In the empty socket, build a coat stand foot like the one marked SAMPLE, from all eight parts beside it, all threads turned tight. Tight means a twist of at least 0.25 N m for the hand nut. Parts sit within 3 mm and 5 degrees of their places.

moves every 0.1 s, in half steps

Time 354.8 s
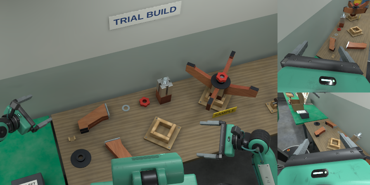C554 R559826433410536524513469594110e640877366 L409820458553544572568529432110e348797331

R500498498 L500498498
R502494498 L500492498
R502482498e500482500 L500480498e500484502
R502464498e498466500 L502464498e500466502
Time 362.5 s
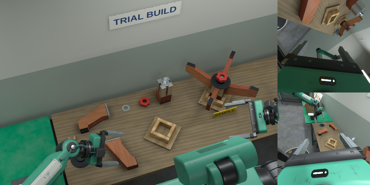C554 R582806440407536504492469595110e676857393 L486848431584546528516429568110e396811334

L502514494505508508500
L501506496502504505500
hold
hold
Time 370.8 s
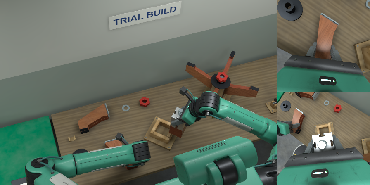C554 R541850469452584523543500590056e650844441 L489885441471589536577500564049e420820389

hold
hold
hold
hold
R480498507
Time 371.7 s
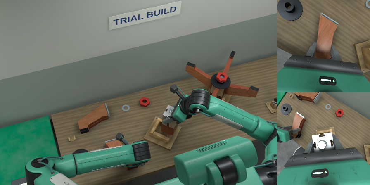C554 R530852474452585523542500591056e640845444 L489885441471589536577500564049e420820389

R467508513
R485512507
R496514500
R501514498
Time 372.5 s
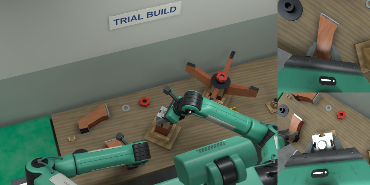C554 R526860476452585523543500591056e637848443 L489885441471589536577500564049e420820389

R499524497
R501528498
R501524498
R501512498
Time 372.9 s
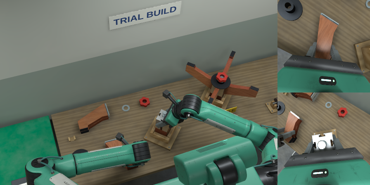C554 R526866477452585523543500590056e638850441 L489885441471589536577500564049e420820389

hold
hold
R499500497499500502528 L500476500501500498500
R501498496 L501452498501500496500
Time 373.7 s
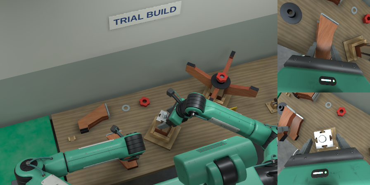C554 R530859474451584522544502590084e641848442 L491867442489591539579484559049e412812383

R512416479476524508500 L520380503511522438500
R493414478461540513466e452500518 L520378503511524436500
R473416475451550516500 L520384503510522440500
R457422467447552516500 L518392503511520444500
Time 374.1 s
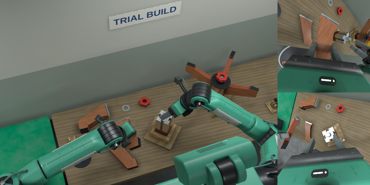C554 R529841470448584514564527572054e633847446 L495842442535583543572447544049e400804365

R438432455447552516500 L515416501507516458500
R424442446449552517500e411500515 L508442501506510472500
R414450444451552518500e413498510 L504468501504504484500
R415456453453548516500 L503488499
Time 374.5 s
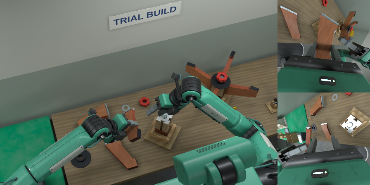C554 R513828459441580503578556527050e614848449 L497829443556571543561430536049e398802357

R431468467463536512500
R453478484476524508500
R477488493490512505500
R494494498497504503500
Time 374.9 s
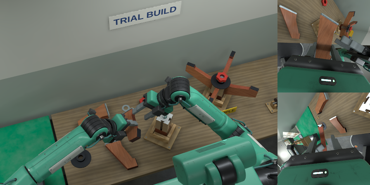C554 R502823455436577500577564500050e601849447 L496829443556571543561429536049e398802357

hold
hold
hold
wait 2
R504498500 L504498500
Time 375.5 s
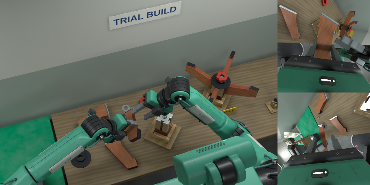C554 R502823455436576500576564500050e601849447 L497829443556571543561429536049e398802357

hold
hold
hold
R488514498502500501492
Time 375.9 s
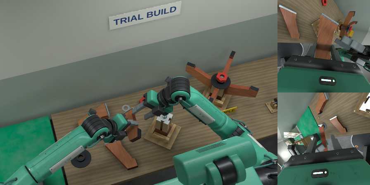C554 R502823455435576500576565500049e602849447 L497829443556571543561429536049e398802357

R471532498
R460542500
R459540501501502503500
R464538499
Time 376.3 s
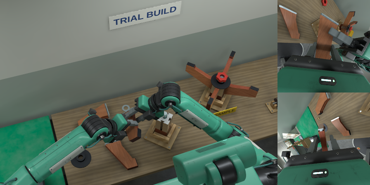C554 R493832455435576501576565500042e599852444 L497829443556571543561429536049e398802357

R471532498502502501490
R484516498502500501500
R496504499502500501468
hold
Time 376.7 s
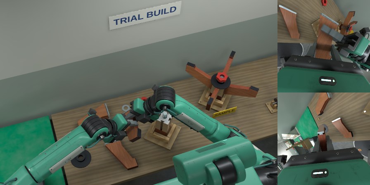C554 R490836455435576502576565501018e597853443 L497829443557570543561429536049e398802357

hold
hold
L503498499500500500513
hold
hold
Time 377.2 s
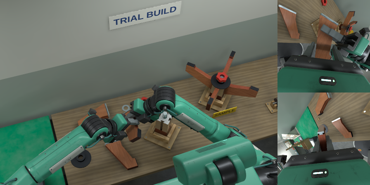C554 R490836455435576502576565501018e597853443 L497829443557570543561429536062e398803357

hold
L501496496
L492484488
R506494500500498500500 L480470480
R522486500504488495500 L475470476500500504500e489474472
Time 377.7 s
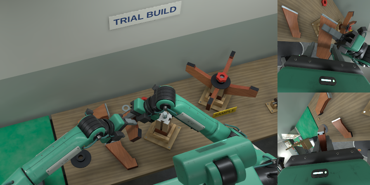C554 R490836456435576501576565502018e598853443 L493825440556571543561429536062e396801354

R544478502507478488500 L476484478499498508500
R572474508512464479500 L488514487496494516500
R595474515517452472500e561422566 L499546497496492522500
R611480518519444467500e590390579 L506578502494490532500
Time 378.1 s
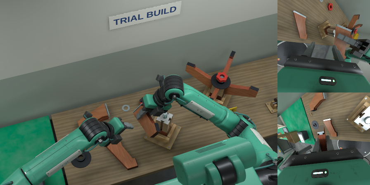C554 R506831458450586494581549531018e606843452 L491831438545578543568439540062e396798353

R618488521520442465500e603372573 L506600500493486540500
R619496524520440465500e603372556 L505610498493484547500
R616504522520440465500e595378538 L504614495492482548500
R605516523519444467500e577392523 L503614497492482548500
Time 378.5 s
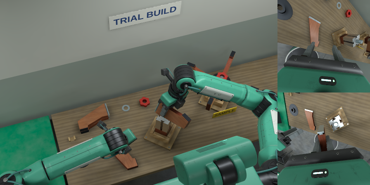C554 R530832463478597492568521570018e627817464 L492855438511590542578466552062e402805368

R591526524519446467500e555416512 L503614497492484548518
R569540520515454472500e530448505 L503604497493484547500
R547548516513462477500e520460503 L501594496494484543500
R525548507508478486500e510480502 L501572496496488533500
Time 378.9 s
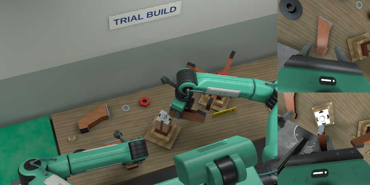C554 R543841468498600499545502589018e636803466 L492877438478590537578494562080e415816386

R512536502505490493500 L502548494496494522500
R503520497 L501522496498496510500
hold
hold
hold
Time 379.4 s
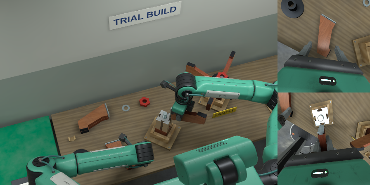C554 R544845468500600500543500590018e637804466 L492881438471589535577500564080e421820390

hold
hold
R496496499 L498498499
hold
hold
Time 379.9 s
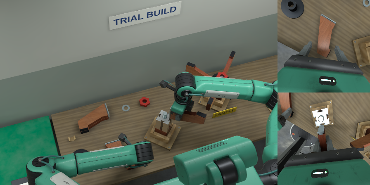C554 R544845468500600500543500590018e636804466 L492881438471589535577500564080e420820390

L499498497
hold
R501500498 L499502497499500502492
R503508499 L494518504
R504516501503500499500 L489534513500498500500
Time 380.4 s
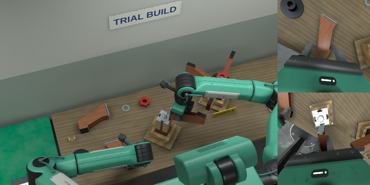C554 R544847468500600500543500590018e636804466 L491884439471589535577501564072e421820390

R502518501 L488538515
R501512498 L489532513503498499490
R499510497 L493518506503498499500
R501510498 L497506501500498500460
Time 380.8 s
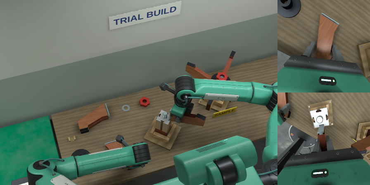C554 R544850468500600501543499590018e637805465 L489890441471589535576500565052e421823388

R501518498 L501498498500500500460
R501526498 L501498498500500500490
R501538498 L501498498500500500490
R501546498 L501498498500500500490
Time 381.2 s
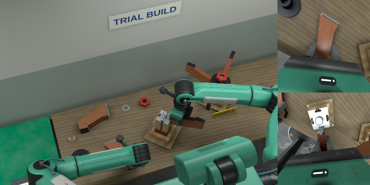C554 R544857468500600501543499590018e637808464 L489890441471589535576500565049e421823388

R501548498
R501546498
R500536500
R500524500
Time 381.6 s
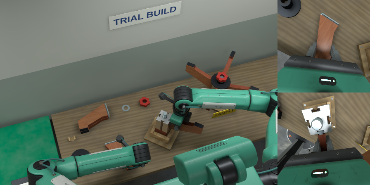C554 R544866468500600501543499591018e637813463 L489890441471589535576500565049e421823388

R500510500
hold
hold
R501500498500500500524 L500476500
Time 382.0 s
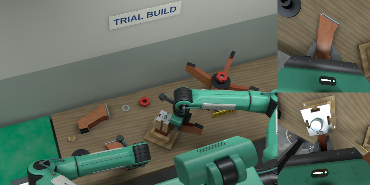C554 R544867468500600501542499591018e637814463 L489889441471589534576500565049e421823388

R501496498 L501452498501500496500e489474502
R501476498 L504432500503504486500
R499450497500502500500 L506420500504506474500
R495426496500504500500 L511410500506512455500
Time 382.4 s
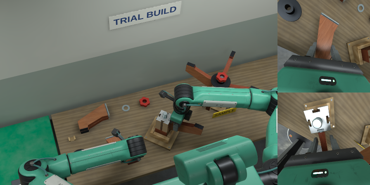C554 R544861469499600501543499590042e638812463 L490874442485592537577488562049e416817385

R488412493499510502500 L515406501510516440500e429460411
R464408487495530509500 L516402502513516432500e430464396
R441412480491552514508 L516396502512518430500e441466396
R423420471487564517500 L516394502512518430500e452472401
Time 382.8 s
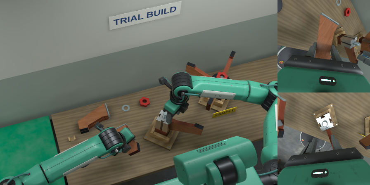C554 R535842465492600498566507575050e632806466 L494854442534584543568447550049e402809365

R411428464487570518500 L516392502512518430500e465480412
R401436462486572520500 L515398501513516432500e478490428
R398442465486570520500 L510406502512514440500
R401448473487566518500 L506426502509510454500
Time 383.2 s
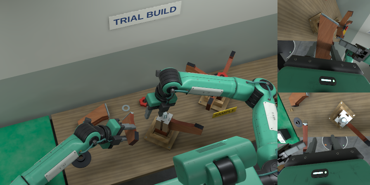C554 R513829458475597496592525532050e617805469 L496833442571556542542418539049e396806350

R410454479489562517500 L506448502506506468500
R429464484492548514500 L504474501505504482500
R455474489495532509500 L504490500502502494500
R479486494496516505500
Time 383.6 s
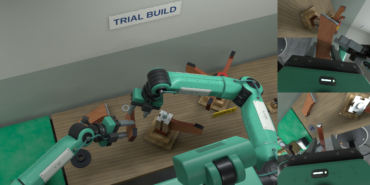C554 R499822455467594500594533500050e605804469 L496828443578547541534413536049e396808347

hold
hold
R505498498502500501500
R503498497 L501498498
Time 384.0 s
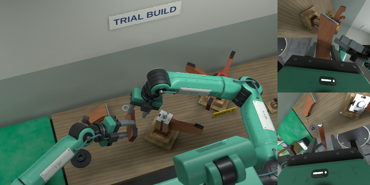C554 R499822455466594500594534500050e604804469 L496829443578547541534413536049e396808347

hold
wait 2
R504498500 L505498498
R506498500 L507498498
hold
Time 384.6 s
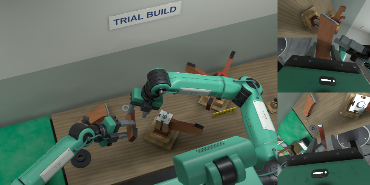C554 R499822455466594500594534500050e604803469 L496829443578547541534413536049e396808347

hold
hold
R494518498499500502492
R484540498501502503500
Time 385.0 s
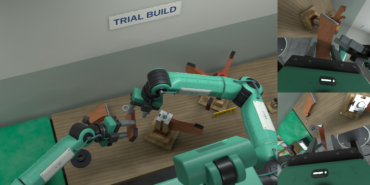C554 R499823455466594500594534500043e604804469 L496829443578547541534413536049e396808347

R478552500
R477552500
R479546499501500503500
R483538500503500503490
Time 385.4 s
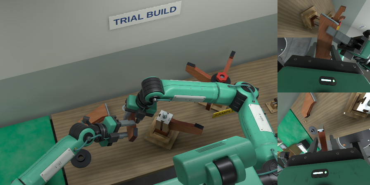C554 R493835455465594501594535499042e602810467 L496829443578547541534413536049e396808347

R492522499
R498506499500502500468
hold
hold
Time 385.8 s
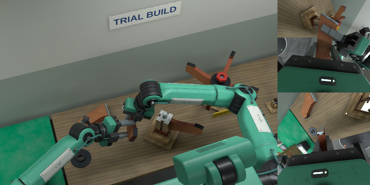C554 R492838456464593502593536499018e601812467 L496829443578547541534413536049e396808347

hold
L505498498500500500513
hold
hold
hold
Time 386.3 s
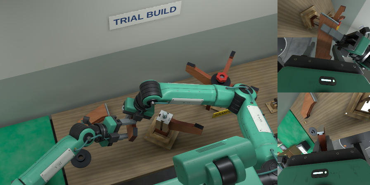C554 R492838456465593502593535499018e601812467 L497829443578547541533413536062e396808347

L499498497
L483488489
R507498498 L465478480
R530500501498510493500 L456480481505504504500
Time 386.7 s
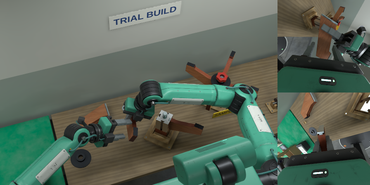C554 R493838456465594502594535498018e601812467 L491826440578547542534413536062e395806343

R559502507494522481500 L457492490507510509500
R592506516492534469500 L461516513513518518500
R613510517489542462500 L461540534519524524500
R609512516488542463500e547476507 L455562551526534533500
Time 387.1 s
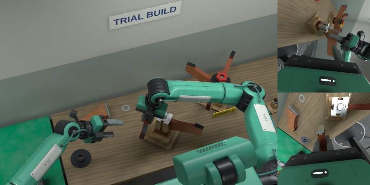C554 R512840459487599502595513471018e608809468 L482831445576554536550416519062e395807342

R589514512490534470500e540460509 L445574560534540541518
R558522505495522479500e526472505 L437580564537544544500
R530528501498512489500 L435582565536546546500
R513520499 L433582569538546547500
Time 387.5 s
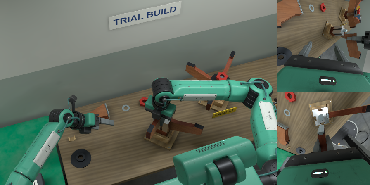C554 R523845460500600500590500457018e615805469 L468849459567568528574436478080e399812354

L433580569538544547500
L433580569538544547500
L433578569538544547500e527512559
L436576568536542546500e526510555
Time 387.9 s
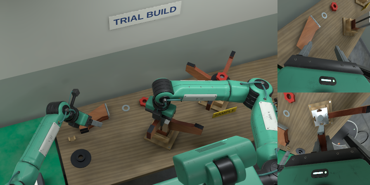C554 R523845461500600500590500457018e615805469 L453866474552580529575473440080e404816365

L442568563533538542500
L456552549526530533500
L470532534517520522500
L485514516510510512500
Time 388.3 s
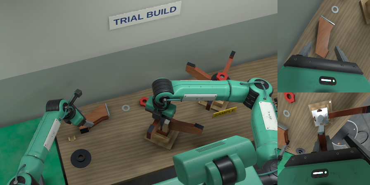C554 R523846461500600500590500457018e615805469 L445877484542585533564498423080e409819373

hold
hold
hold
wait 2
L500496500
